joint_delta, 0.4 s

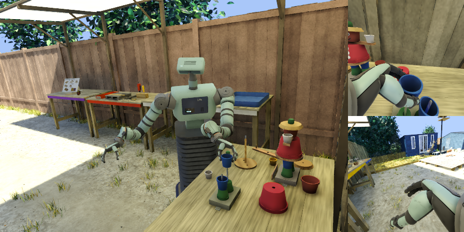R joints 2 38 27 113 34 -70 114, 491 -549 142, 79 15 -60, 18 -98 -1, 65, tips 12 0 104, 18 78 106, 3 78 105. L joints 63 0 -14 72 -2 -102 149, 715 85 199, 74 -20 -64, -26 -97 0, 43, tips 13 -9 104, 17 -65 105, 4 -64 105. Torso joints 184. Base. Camera 1710 -148 728, -96 -1 -28, 2 100 -8

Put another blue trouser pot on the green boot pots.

Rt500500500i500499500m500500500 L485504488499487521509486t501485498i500510498m500505499 B500500500
